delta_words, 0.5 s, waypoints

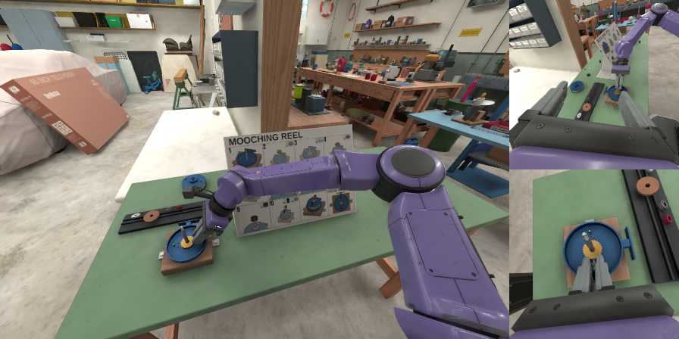R -162 442 284, -57 81 -15, -26 0 97, 11. L -427 178 199, 71 32 63, 52 36 -77, 94. Base. Camera 496, 0 58 81, 100 0 0

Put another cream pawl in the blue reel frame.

R up 2 tipaway 0 open 15 L left 2 down 2 tipnear 1 ccw 1 B500500500
